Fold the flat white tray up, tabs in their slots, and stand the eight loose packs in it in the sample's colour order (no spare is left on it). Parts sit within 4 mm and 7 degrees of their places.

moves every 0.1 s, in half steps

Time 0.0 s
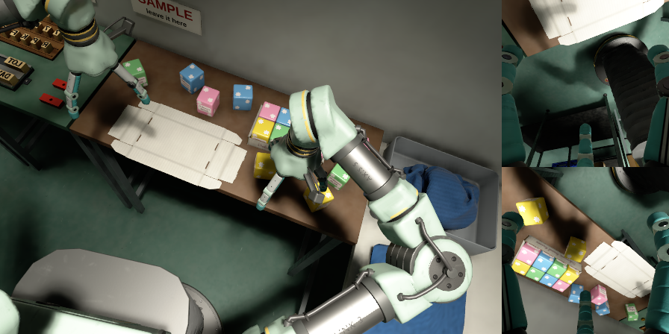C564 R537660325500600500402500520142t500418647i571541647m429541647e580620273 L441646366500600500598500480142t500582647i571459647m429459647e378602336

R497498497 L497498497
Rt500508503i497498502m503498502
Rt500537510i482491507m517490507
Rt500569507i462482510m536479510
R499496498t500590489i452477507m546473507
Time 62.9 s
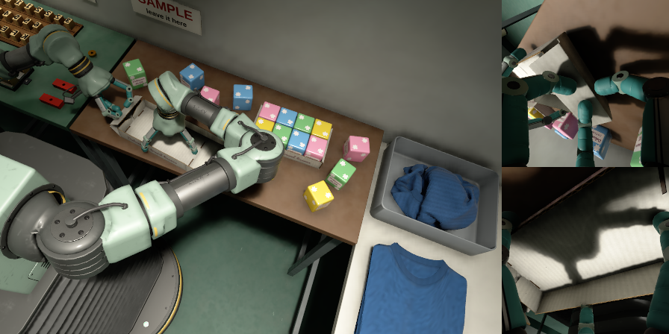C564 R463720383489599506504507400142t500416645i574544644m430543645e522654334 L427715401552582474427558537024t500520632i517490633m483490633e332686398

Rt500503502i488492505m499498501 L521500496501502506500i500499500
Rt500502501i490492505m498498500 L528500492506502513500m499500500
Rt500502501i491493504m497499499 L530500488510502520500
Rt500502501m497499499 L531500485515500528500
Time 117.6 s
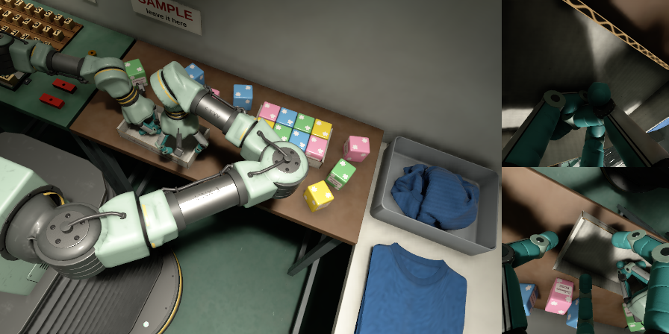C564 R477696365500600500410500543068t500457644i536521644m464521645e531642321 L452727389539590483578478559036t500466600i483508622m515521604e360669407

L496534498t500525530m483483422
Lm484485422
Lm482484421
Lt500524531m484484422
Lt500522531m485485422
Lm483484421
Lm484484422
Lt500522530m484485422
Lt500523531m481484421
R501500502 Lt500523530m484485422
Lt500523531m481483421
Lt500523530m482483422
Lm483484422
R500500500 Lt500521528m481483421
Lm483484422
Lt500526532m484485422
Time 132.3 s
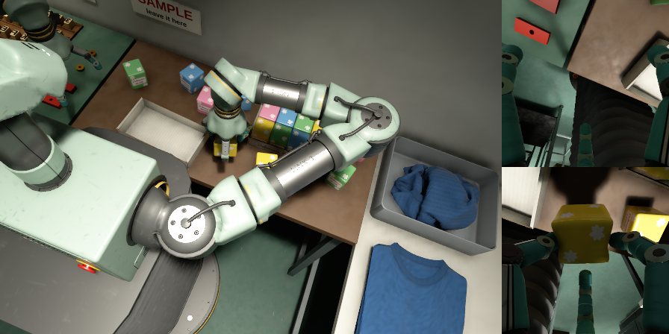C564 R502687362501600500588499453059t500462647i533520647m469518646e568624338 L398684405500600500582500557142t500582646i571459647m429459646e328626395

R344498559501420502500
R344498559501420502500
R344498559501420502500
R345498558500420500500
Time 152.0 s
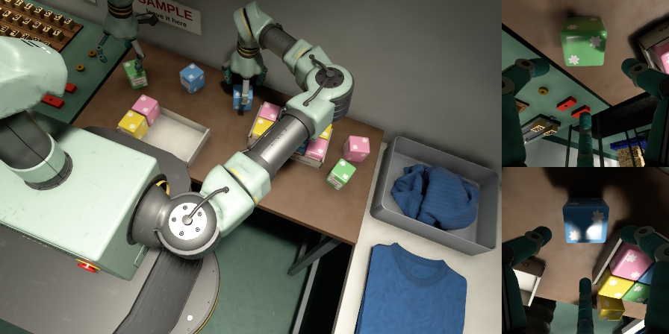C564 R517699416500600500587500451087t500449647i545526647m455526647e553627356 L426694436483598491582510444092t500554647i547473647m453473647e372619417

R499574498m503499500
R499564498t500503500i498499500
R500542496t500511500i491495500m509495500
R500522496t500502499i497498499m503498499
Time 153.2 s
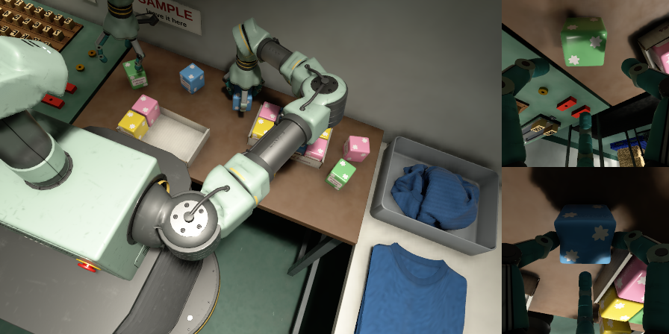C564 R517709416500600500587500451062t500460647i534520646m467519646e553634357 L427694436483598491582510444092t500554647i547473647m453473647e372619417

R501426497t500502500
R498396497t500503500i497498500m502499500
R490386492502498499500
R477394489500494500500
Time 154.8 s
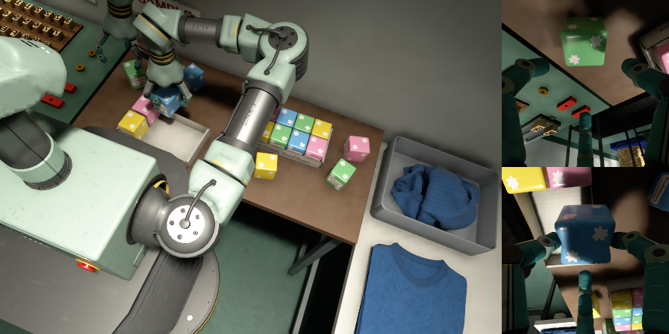C564 R466687396500600500588500548059t500462647i533520647m469518646e530617370 L426694436483598491582510444092t500554647i547473647m453473647e373619417

R459508479501478502500
hold
hold
hold
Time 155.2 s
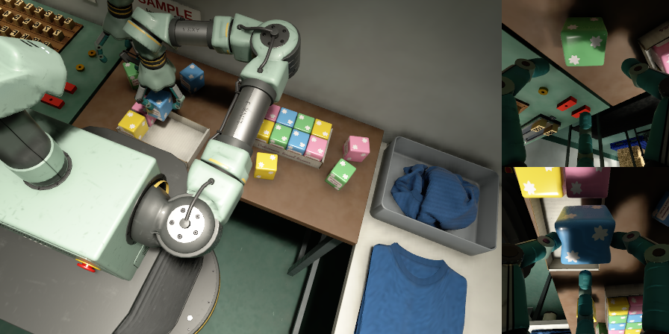C564 R461689394500600500583500556059t500462647i533520647m469518646e527617372 L426694436483598491582510444092t500554647i547473647m453473647e373619417

hold
hold
R498502497500502500500
R498508497
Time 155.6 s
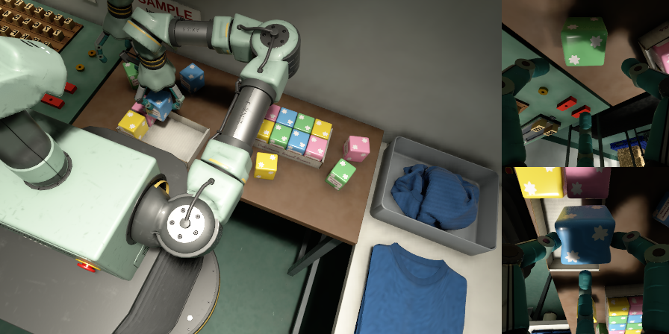C564 R461689394500600500583500556059t500462647i533520647m469518646e527617372 L426694436483598491582510444092t500554647i547473647m453473647e373619417

R498522497
R501534497500502500500
R501544497
R502552499 L501500497
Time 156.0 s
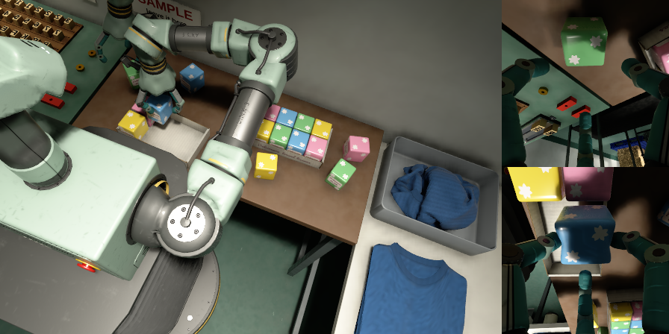C564 R461694394500600500583500555059t500462647i533520647m469518646e526620372 L426694436483598491582510444092t500554647i547473647m453473647e373619417

R502556499 L498512497502498499500
R503556501 L498528497t500496500i497502500m503502500
R501554502 L498550497502496499500t500498500
R499550503 L498566497t500498500i497502500
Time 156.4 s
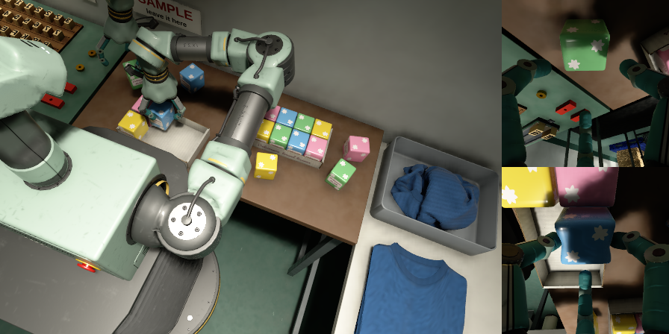C564 R461702394500600500583500555059t500462647i533520647m469518646e526626373 L426698436483598492583510445087t500552647i544475647m455474647e372621417

R501544502 L499568498
R500536500 L499560498t500498500i497501500m502501500
R499526498 L501540497t500497500i497501500m503501500
R497516499m499500500 Lt500489500i490505500m510505500
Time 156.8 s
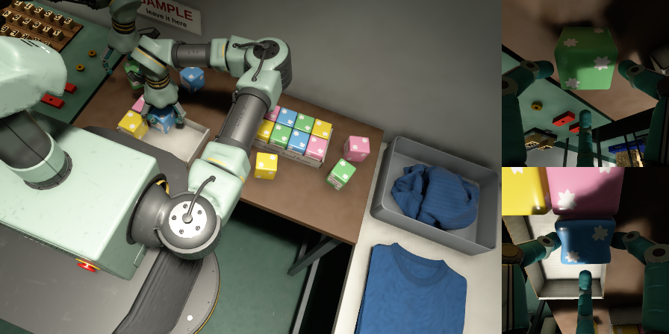C564 R460708395500600500583500555059t500462647i533520647m469518646e525630374 L426707436483598492583510445081t500549647i541476647m458475647e373627418

R499508498t500498500i501500500m497502501 Lt500496500i498501500m502501500
R501502497t500493500i506503500m492504501 Lt500498500i497502500m503502500
Rt500490500i509504500m490506500 Lt500497500i497502500m503502500
Rt500491499i508504499 Lt500495500i496503500m504503500
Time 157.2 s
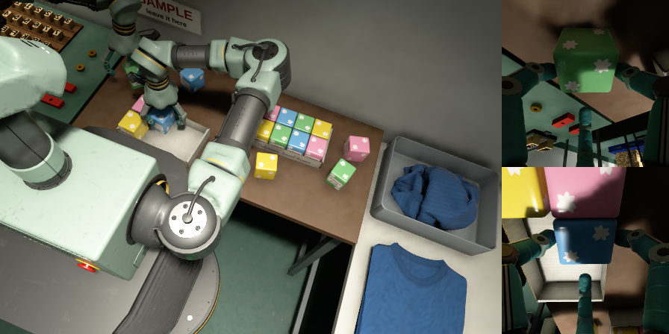C564 R460709395500600500583500555075t500454647i539523647m461522647e525631374 L426708436483598492583510445069t500543647i537479647m463478647e373628418

R502498496 Lt500495500m504503500
R502494496t500498500 L501494497t500497499i497502499m503502499
R502480496 L501482497t500497499i496502499m503502499
R502460496 L501464497m503501499
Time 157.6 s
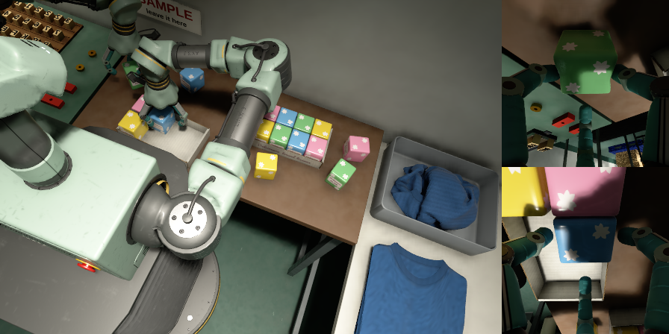C564 R460708394500600500583500555082t500451647i543525646m458524647e525631374 L426707436483598492583510445062t500540646i534480646m467481646e373627418

R506430494 L501430497i497502500
R515408493t500496500i503502500m496503500 L501402494
R542410484500502500500t500495500i504502500m495503500e542446474 L504390488t500498500m501501500
R573424474i504502500e571456458 L507394477500502500500
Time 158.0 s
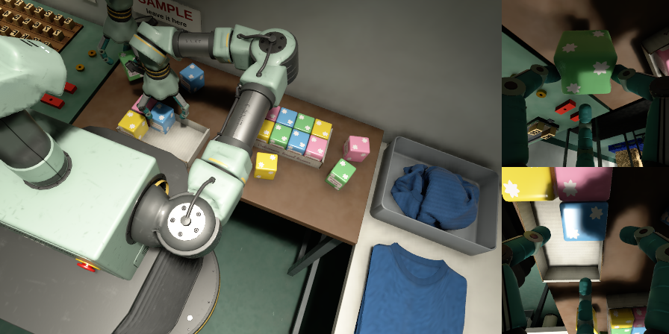C564 R463696394500600500583500555089t500447647i545526646m455526647e527623373 L426695436484598492583510445060t500539646i532480646m468482646e372620417

R612452461500506500500 L516416457500516500500
R640472453500506500500 L525440435498532501500t500498500i498502500
R658486447500508500500 L537464404498550501500
R666494444500508500500 L546482377500562500500i499502500
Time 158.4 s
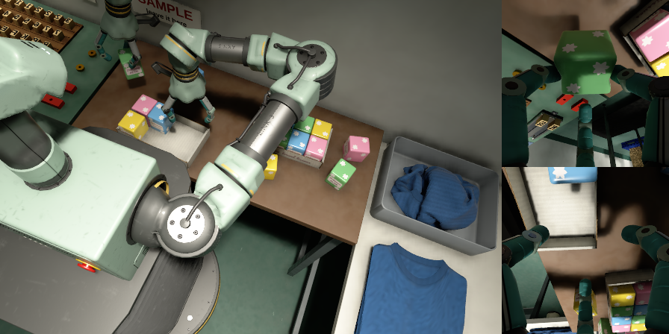C564 R483692388500600501585500553092t500446647i547527646m453527647e544619362 L430686427482598494574509433059t500539647i532480647m469482646e372614415

R667496443499508498500 L552492360500570500500
R666498442499508498500 L554496351500574500500
R666498442499508498500 L554496349500574500500
R666498442 L553498347498574501500
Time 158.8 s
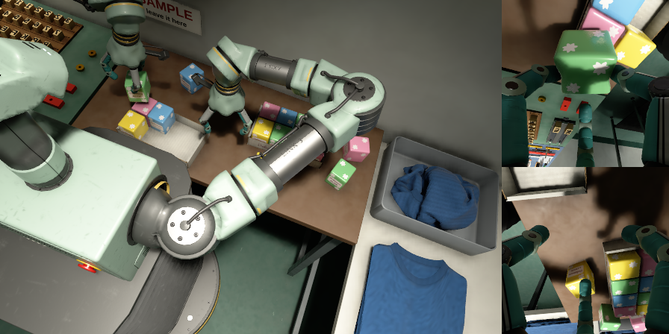C564 R507692380500600500587500549092t500446647i547527646m453527647e563618344 L438685406481598502544510411059t500539647i532480647m469482646e380611416

R667498443500508500500 L551498355500574500500m499500501
R667498443 L547502367498570501500
R666496444500508500500 L536506395500552500500
R666498444499508498500 L524510424498534501500
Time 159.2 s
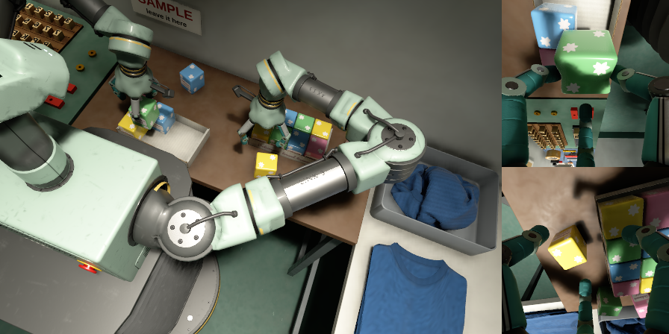C564 R533692372499600501589500546092t500446647i547527646m453527647e576619321 L445686387482598508512511401060t500539647i532481647m468482647e395609416

R663496444499508498500 L510508456
R664496445499508498500
R663496444499508498500 L497500492499502498500
R664496445499508498500 L498500497
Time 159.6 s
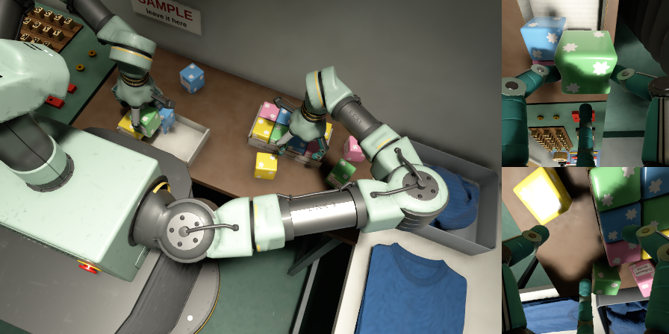C564 R557692364500600500591500542092t500446647i547527646m453527647e581622300 L446687383483598509507510401060t500539647i532481647m468482647e400610415

R665498443499508498500
R664498445499508498500
R658500444499508498500
R645502450
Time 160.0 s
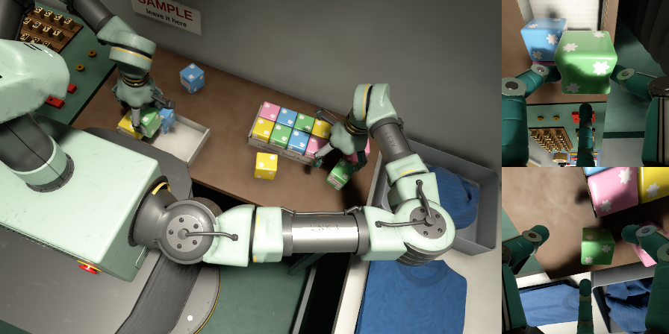C564 R581692356500600500592500538092t500446647i547527646m453527647e582626287 L446687383483598508507510401060t500539647i532481647m468482647e400610415

R614508460
R579512472499502498500
R542512484
hold
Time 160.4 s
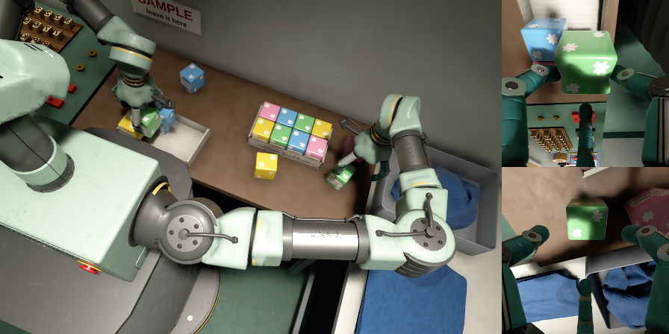C564 R594694352500600500593501537092t500446647i547527646m453527647e582628283 L446687383483598508508510401060t500539647i532481647m468482647e400610415

hold
hold
R499496498
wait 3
R496496500 L496498500
R494494501
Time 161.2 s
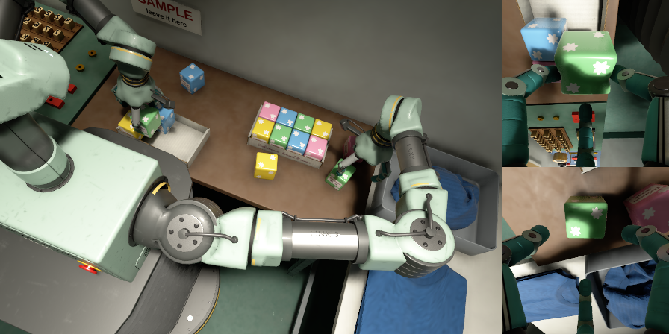C564 R595694352500600499593500537092t500446647i547527646m453527647e582628283 L446687383483598508508510401060t500539647i532481647m468482647e400610415

hold
hold
hold
hold
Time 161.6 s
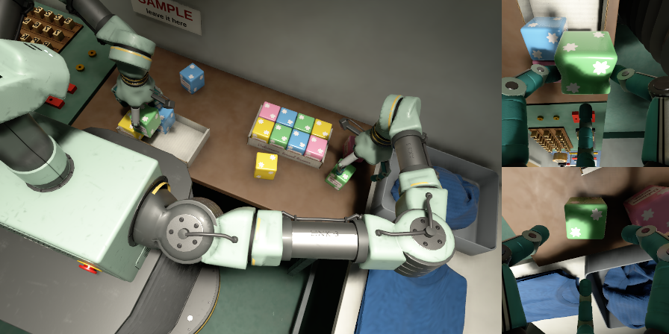C564 R594694352500600499593500537092t500446647i547527646m453527647e582628283 L446687383483598508508510401060t500539647i532481647m468482647e400610416

L496504498
L494510499
L494520499500502500500
L496526500
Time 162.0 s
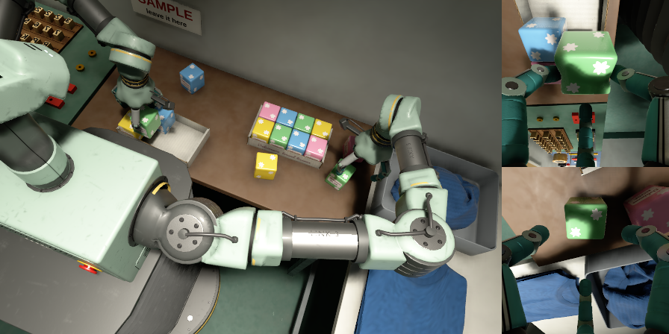C564 R594694352500600499593500537092t500446647i547527646m453527647e582628283 L446689383483598508507510401060t500539647i532481647m468482647e400611416

L498532501
L500534504
L500534504
L499532503
